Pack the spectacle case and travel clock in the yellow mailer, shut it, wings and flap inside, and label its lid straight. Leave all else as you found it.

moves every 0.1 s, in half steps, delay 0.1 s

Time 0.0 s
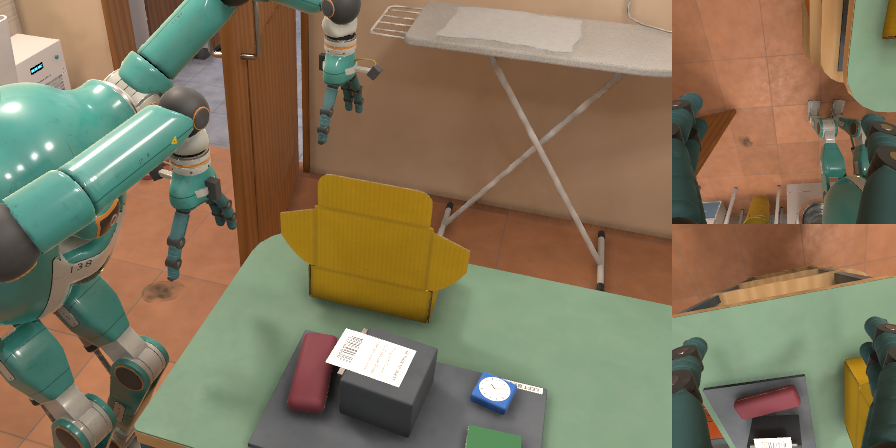C536 R448671466500600500542500591126t500425646i512574647m488574647e403626407 L504663556500600499457499410126t500575645i512426647m488426647e449611605

hold
Rt500498499i500503499m500503499
Rt500490494i500510495m500510495
Rt500481487i500520488m500520488
Rt500476482i500525484m500525484
Rt500480485i500521486m500521486
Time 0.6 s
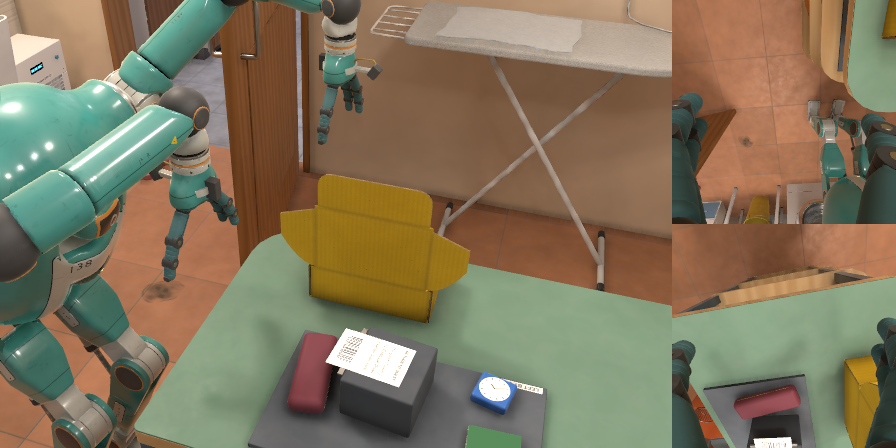C536 R448671466500600500542500591126t500409635i512590638m488590638e403626407 L504663556500600499457499410126t500575645i512426647m488426647e449611605

Rt500489490
hold
hold
R507502495t500501501i500499500m500499500 Lt500499500i500501500m500501500
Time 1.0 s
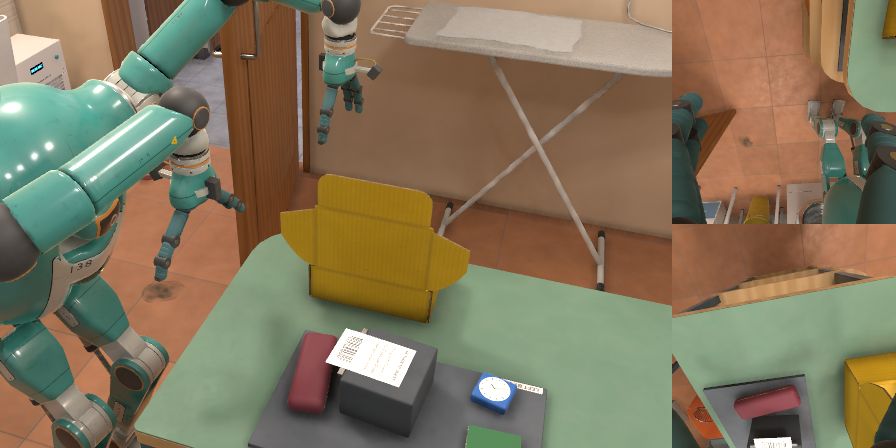C536 R448671466500600500542500591126t500399626i512602629m488602629e403626407 L504663556500600499457499410126t500575645i512426647m488426647e449611605

R540516469499492497500t500505505i500494503m500494503 Lt500491500i500509500m500509500
R575530439499484493500 Lt500488500i500512500m500512500
R594536424497482492500t500505504 Lt500489500i500511500m500511500
R597536423497484492500e514526503 Lt500491500i500511500m500511500
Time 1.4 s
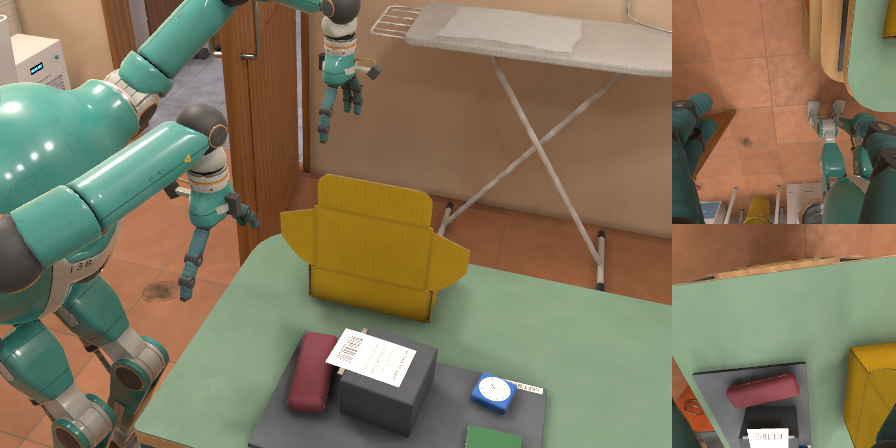C536 R462676455504600499534499594126t500403630i512596632m488596632e405632406 L505663556500600499457499410110t500564646i512437647m488437647e449611606

R596536425496484491500t500506504i500496503m500496503e515526505 Lt500493500i500511500m500511500
R594536424496484489500t500501501i500499501m500499501e523528512 Lt500494500i500511500m500511500
R590536427497484492500t500503503i500496503m500496503e525528517 Lt500494500i500509500m500509500
R587536430497486492500t500498499i500500499m500500499e530524524 Lt500494500i500504500m500504500
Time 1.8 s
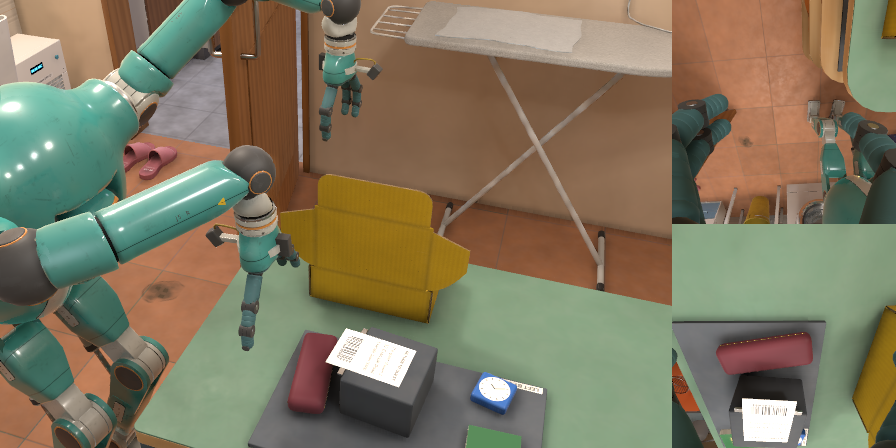C536 R482684439509600499523499597126t500406632i512594634m488594634e410638409 L504664556499600499457499410090t500556646i512449647m488449647e449611605

R573524443497486492500 Lt500493500i500503500m500503500
R556522456496488494500 Lt500501500i500502500m500502500
R532512476 Lt500493501i500510500m500510500
R511504492499498497500 Lt500497500i500501500m500501500
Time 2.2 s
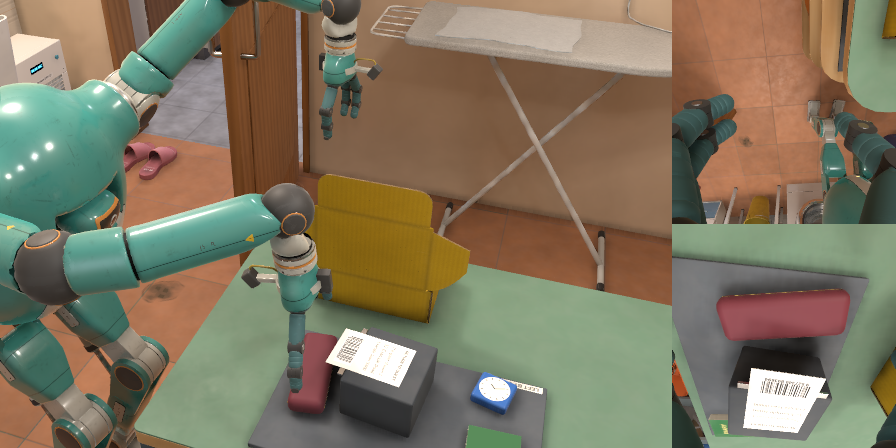C536 R494688430513599498515500599126t500405632i512593634m488593634e415641414 L505663556500600499457499410083t500553646i512453647m488453647e449611605

Ri500502499m500502499 Lt500494500i500504500m500504500
R500498500 Lt500499499i500496500m500496500
R502502501t500501501i500499501m500499501
R501524503t500502501i500499501m500499501
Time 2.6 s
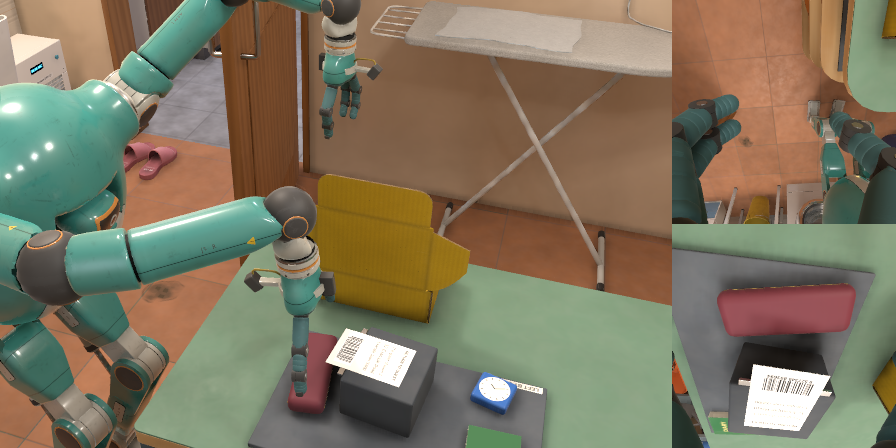C536 R495688429513599498514500599126t500405632i512594633m488594633e415641414 L504663556500600499457499410077t500548646i512454647m488454647e449611605

R503548504499500497500
R501556503t500501501i500499500m500499500
R501550503
R499542502
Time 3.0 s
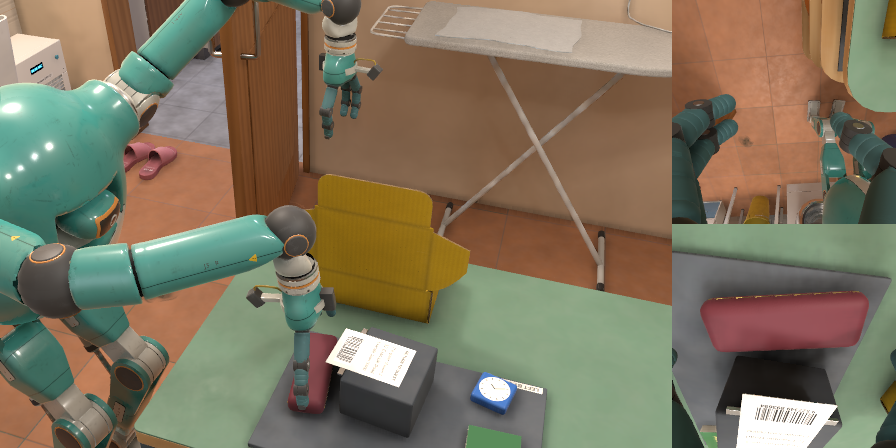C536 R495699430514599498514500599126t500406633i512592634m488592634e414647412 L505663556500600499457499410079t500548646i512452647m488452647e449611605

R500534500
R500520500
hold
hold
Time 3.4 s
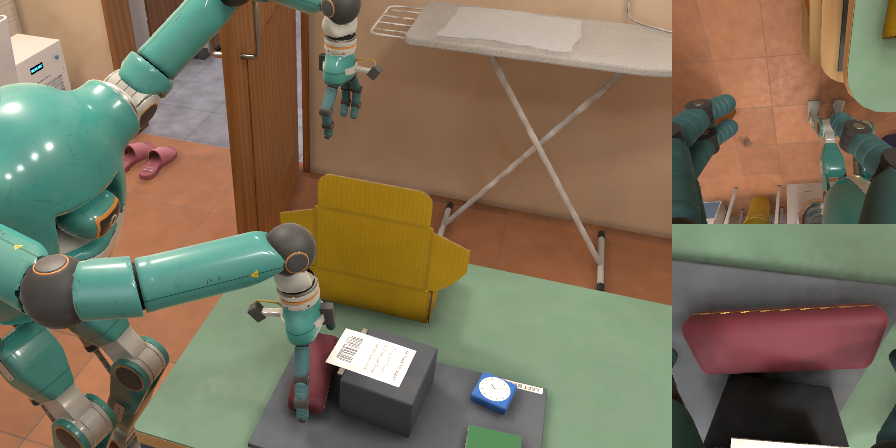C536 R495704430515599498515500599126t500406633i512592634m488592634e414649412 L505663556500600499457499410079t500548646i512452647m488452647e449611605

R500500500t500505504i500496504m500496504
Rt500506504i500495504m500495504
Rt500506505
Rt500506504i500494504m500494504
Rt500505503i500494504m500494504
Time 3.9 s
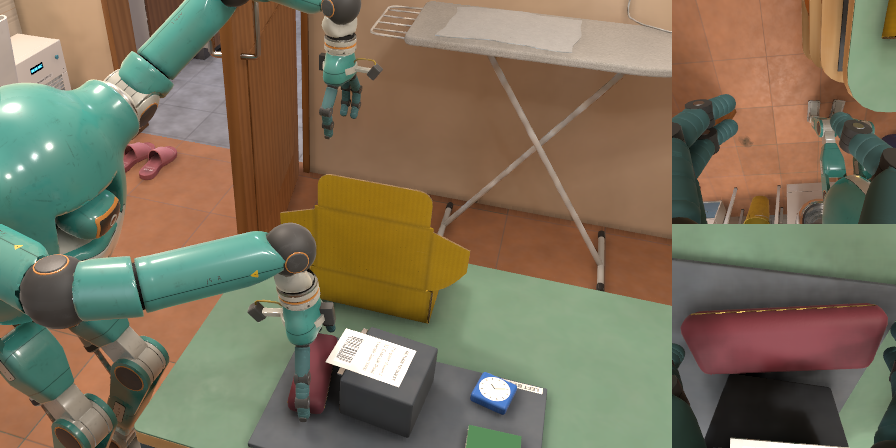C536 R495704430515599498514500599126t500412637i512588638m488588638e414649412 L505663556500600499457499410079t500548646i512452647m488452647e449611605

Rt500506504
Ri500495503m500495503
Rt500499499i500499500m500499500
Rt500502501i500497502m500497502
Rt500506502i500494502m500495502
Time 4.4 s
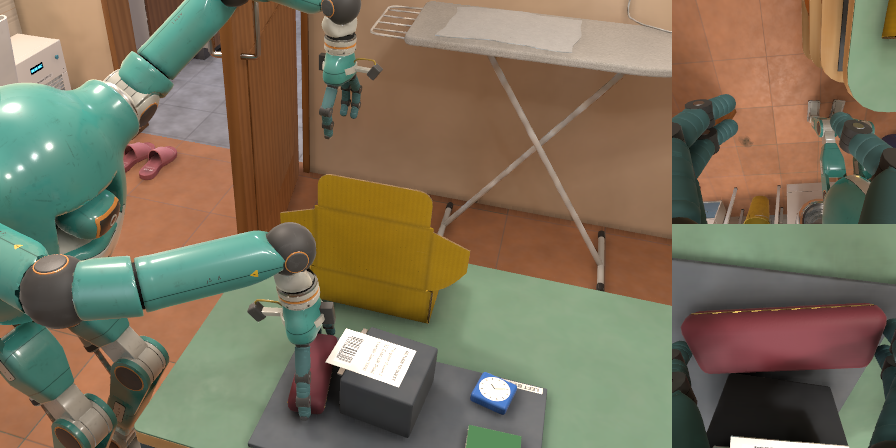C536 R495704430515599498514500599126t500416640i512583641m488583641e414649412 L504663556500600499457499410079t500548646i512452647m488452647e449611605

Rt500509504i500493503m500494503
Rt500508504i500494503
Rt500508504i500494503m500494503
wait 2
R491476504
R478452513500502500500e486468488
R452458534500506500500e472464475
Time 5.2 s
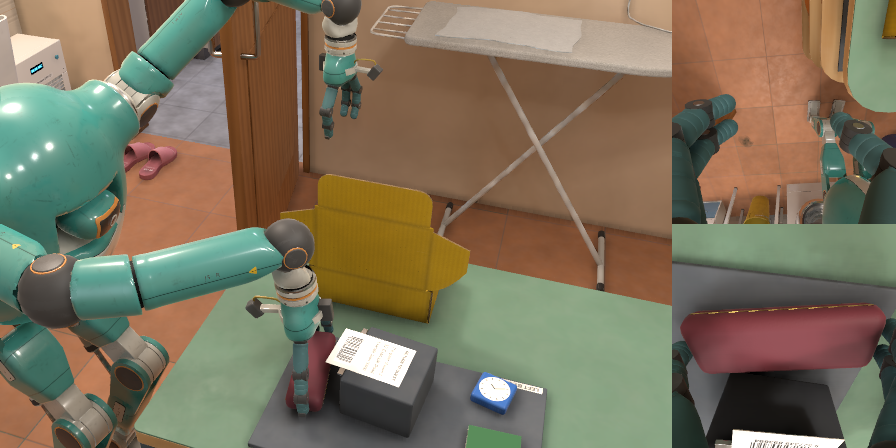C536 R493699431515599498515500599126t500416640i512583641m488582642e413646410 L505663556500600499457499410079t500548646i512452647m488452647e449611605

R428484554500508500500
R417500563500510500500
R415506567499510502500
R419502571501512503500
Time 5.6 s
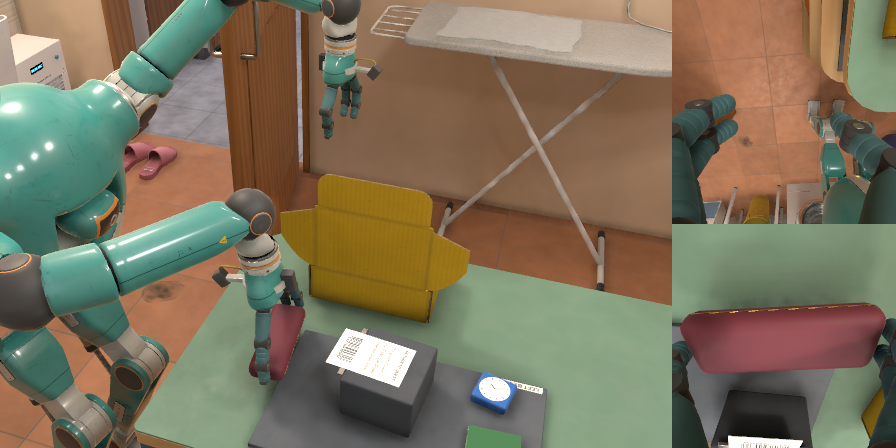C536 R476698444514599496522501598126t500416640i512583641m488582642e406643403 L504663556500600499457499410079t500548646i512452647m488452647e449611605

R424492576502514501500e491482496
R432474578502518501500e501472507
R436464578501520503500e509470518
R437470576501516503500e513472522
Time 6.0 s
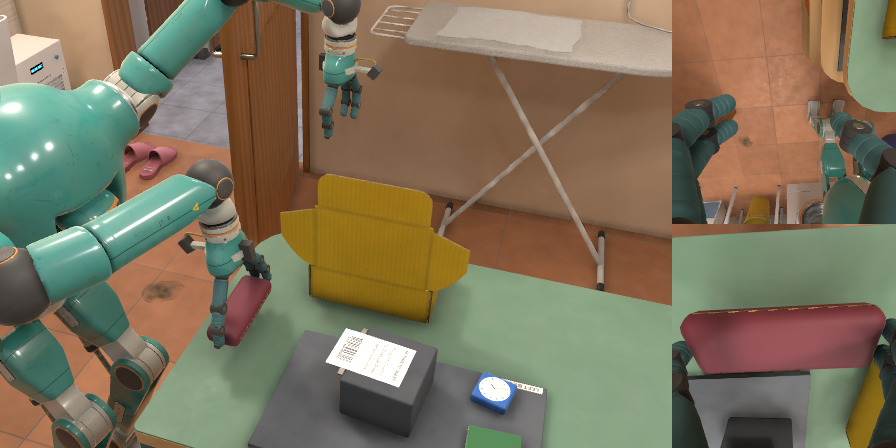C536 R460693460514599495534500594126t500416640i512583641m488582642e406638405 L504663556500600499457499410079t500548646i512452647m488452647e449611606

R434488570501512503500e510480516
R440496557500512500500
R452500543500510500500
R472500524502506501500
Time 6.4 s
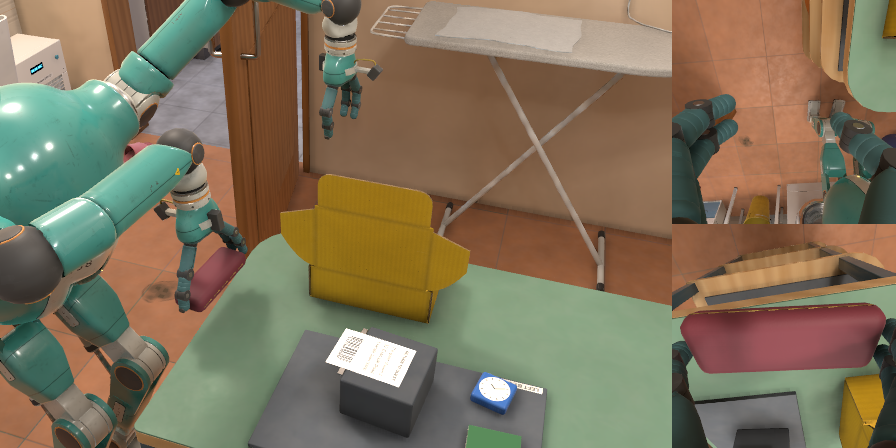C536 R448692472513599493542500591126t500416640i512583641m488582642e408634408 L504663556500600499457499410079t500548646i512452647m488452647e449611605

R491500509
hold
hold
R500500500
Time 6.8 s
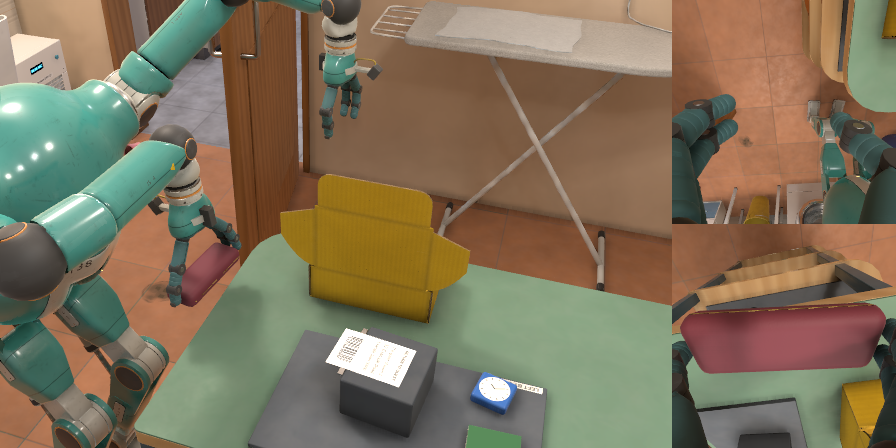C536 R446692474512599494543500590126t500416640i512583641m488582642e408634409 L505663556500600499457499410079t500548646i512452647m488452647e449611605

L500500504500502500500
L500498509500506500500
L497496514501510498500e493498510
Rt500508504m500495502 L497494519499516497500e490498515
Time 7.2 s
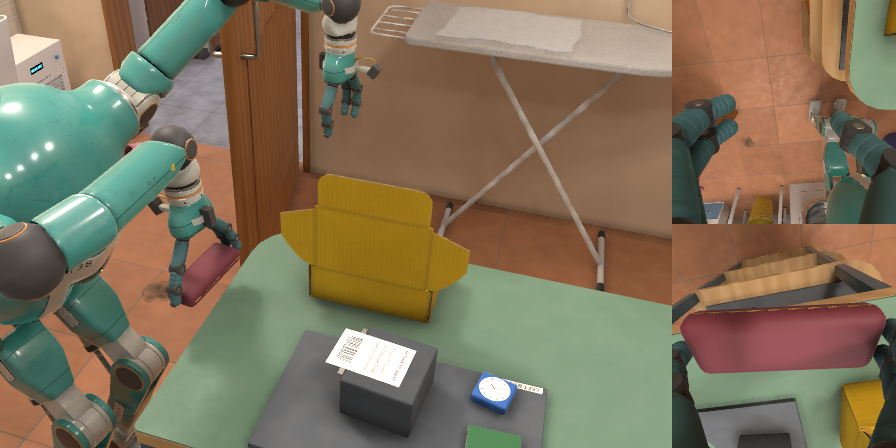C536 R446692474512599494543500590126t500416640i512583641m488582642e408634409 L504663558500600499453500412079t500548646i512452647m488452647e449611607

L496494525499520497500e487502521
L495496531501524498500e488504523
L495496533501528498500e487506527
L494496535498532499500e485510530
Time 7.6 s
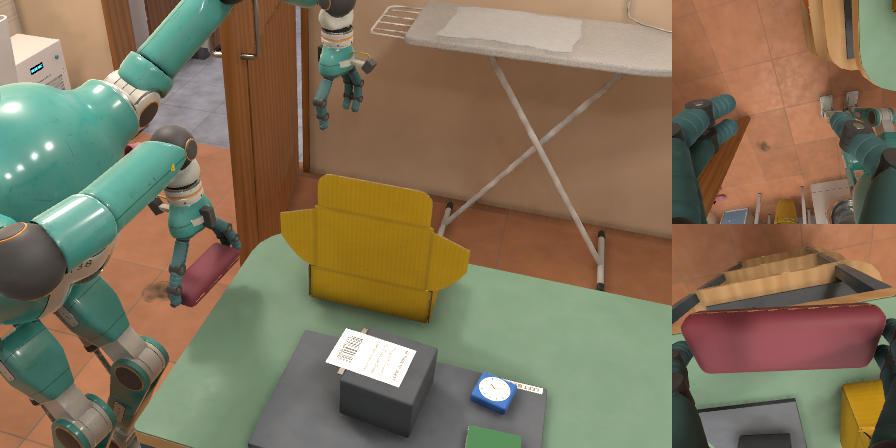C536 R446692474512599494543500590126t500416640i512583641m488582641e408634409 L504662564502600499438500422079t500548646i512452647m488452647e446612612

L490502538498536499500e484514532
L488504537498542499500e485516535
L489508535498546499500e487520534
L488514532498550499500e488522532
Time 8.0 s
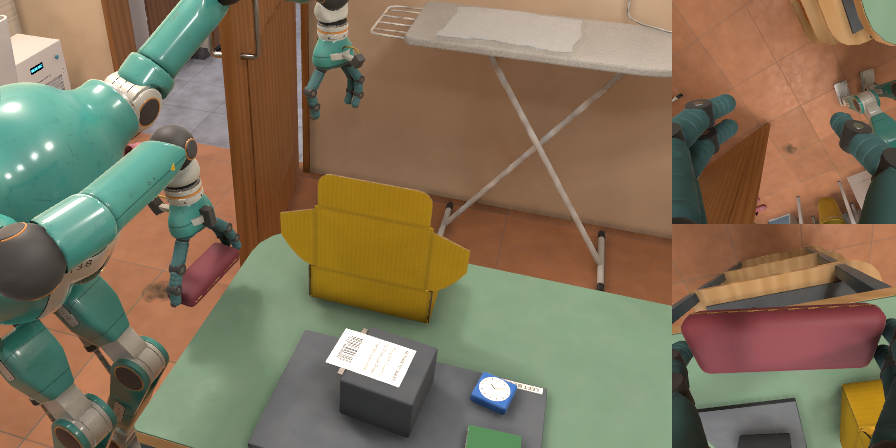C536 R446692474512599494543500590126t500416640i512583641m488582641e408634409 L501663571502600496417500444079t500548646i512452647m488452647e443616620

L487518527497554501500e491528531
L485520521497558501500e495532531
L484526514496564500500e499536529
L484528505496568500500e504538524
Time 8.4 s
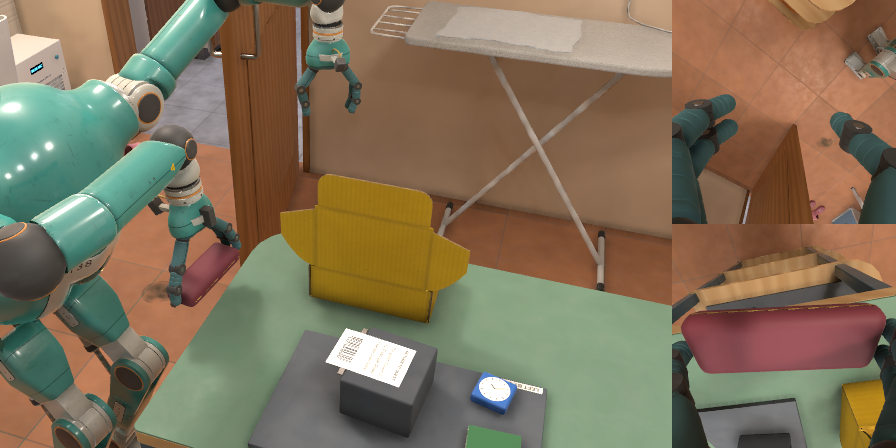C536 R446692474512599494543500590126t500416640i512583641m488582641e408634409 L498668575500600493401499485079t500548646i512452647m488452647e442623627

L486530497496570500500e509540518
L486530488496574500500e513540513
L483532480495578497500e518540509
L485530472495578497500
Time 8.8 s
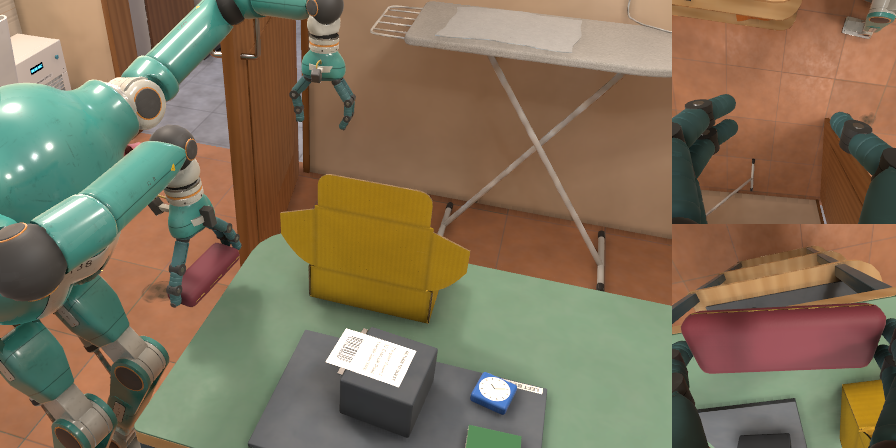C536 R446692474512599494543500590126t500416640i512583641m488582641e408634409 L495674573496599490407500537079t500548646i512452647m488452647e444631630

L483528462495584497500
L482526460496584496500e529532492
L483520458496582494500e526522488
L482516455496580494500e531522482
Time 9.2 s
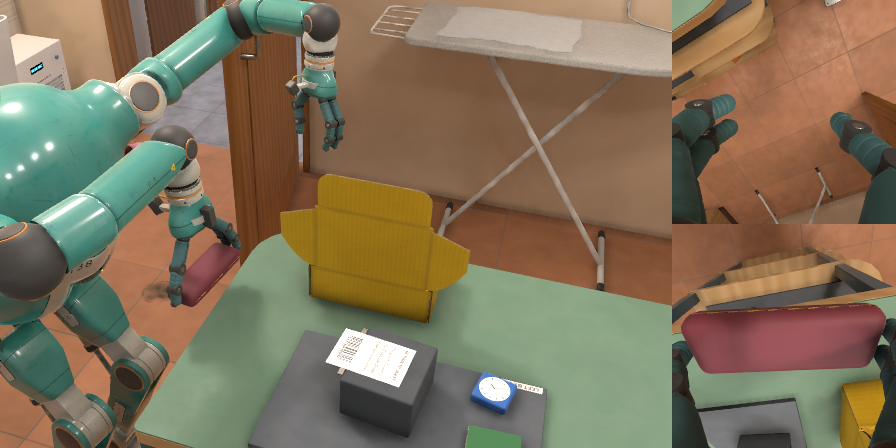C536 R446692474512599494543500590126t500416640i512583641m488582641e408634409 L491679564494599490447506585079t500548646i512452647m488452647e450639628

L483514453498578495500e533520479
L485510454499574493500e530510477
L484506456501570494500e530510475
L482504460501566494500e530508472
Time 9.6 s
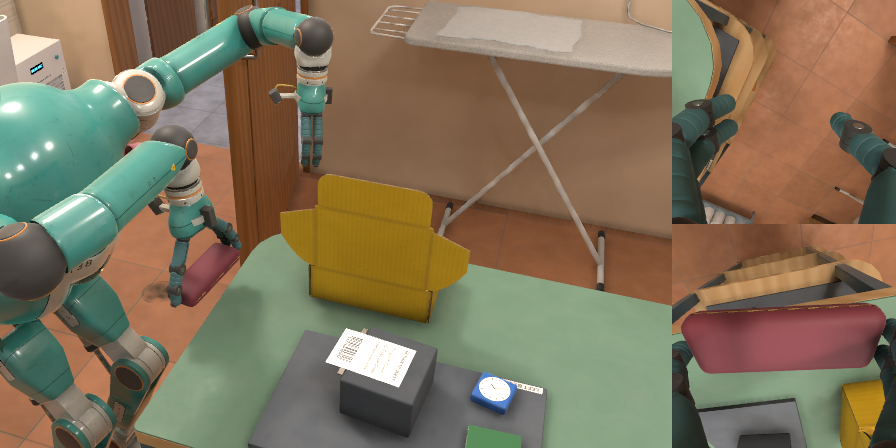C536 R446692474512599494543500590126t500416640i512583641m488582641e408634409 L487681554494600493501507600079t500548646i512452647m488452647e457642623

L483502462502562492500e523502476
L485500468504556493500e520498479
L486498470503550495500e519494476
L488498474503542495500e514492480
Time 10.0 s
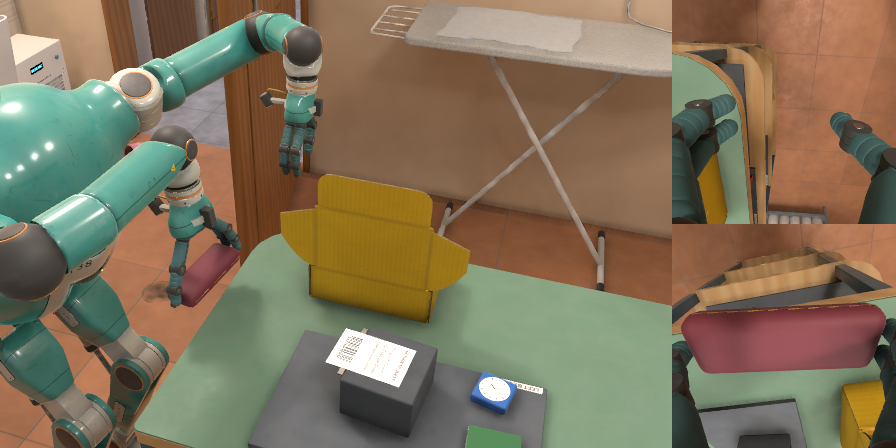C536 R446692474512599494543500590126t500416640i512583641m488582641e408634409 L484681547497600497543504590079t500548646i512452647m488452647e462642618

L490500479503534495500e513496484
L492500485502528496500e510496485
L495498488501522498500
L496498494503514499500
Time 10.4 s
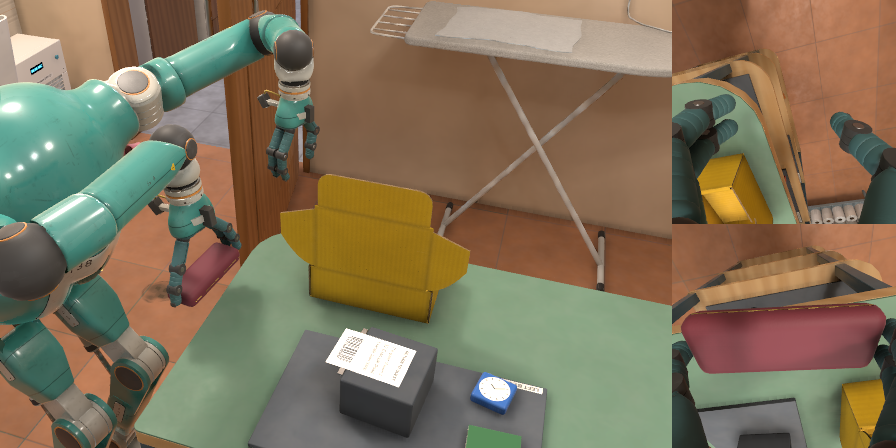C536 R446692474512599494543500590126t500416640i512583641m488582641e408634409 L482681543500600499562501579079t500548646i512452647m488452647e464641615

hold
L498500499
hold
hold
hold
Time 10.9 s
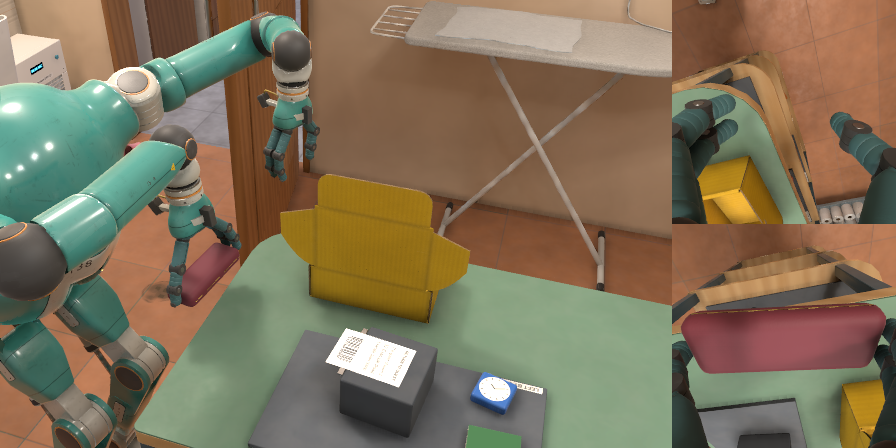C536 R446692474512599494543500590126t500416640i512583641m488582641e408634409 L482681543500600500564500577079t500548646i512452647m488452647e465642614

R500494500 L500496500
R500480500498500499500e502504501 L500482500498500499500e502494501
R500462500e501498503 L500462500e501484498
R500448500499500497500e496480504 L500448500499500497500e500470496
R498444499e493474505 L497442501e500470491
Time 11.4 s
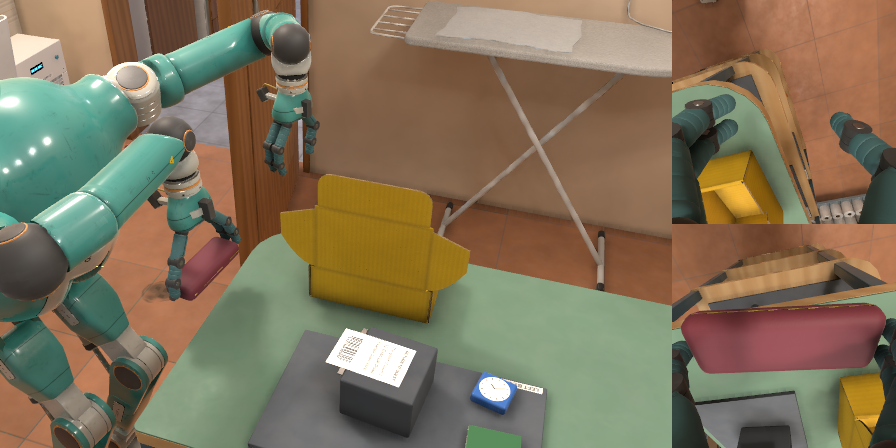C536 R446686474513599493543500590126t500416640i512583641m488582641e408633409 L482675543501600499564500577079t500548646i512452647m488452647e465638614

R498444499e492472507 L497444501e499470493
R499454502e489472508 L499454502501500498500e496472494
R499458502498500499500e486466511 L500458500e493466496
R500456500e481464511 L500456500e488464496
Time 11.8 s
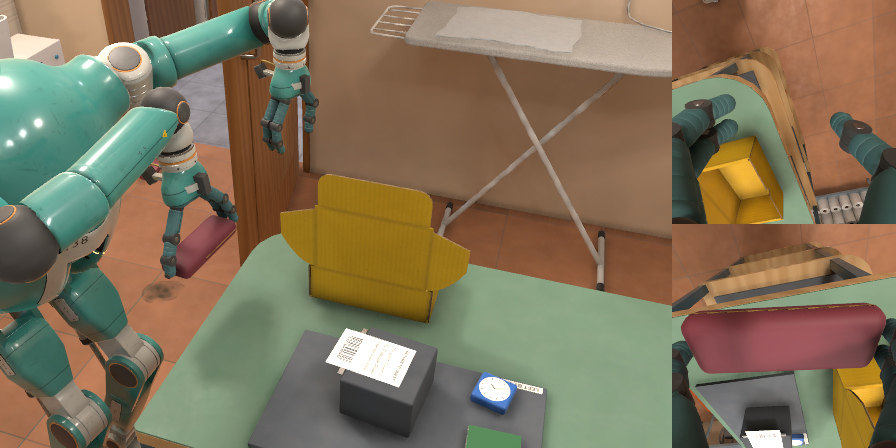C536 R446674474514599493543500590126t500416640i512583641m488582641e406626411 L481663543502600499564499577079t500548646i512452647m488452647e464631612

R498458499e479468512 L502458501e487466494
R498470499502502501500e476476512 L502470501e487474494
R501492498503500504500e476490512 L503492499501500503500e487486494
R503508499503500504500e489510508 L504508497502500505500e495502493
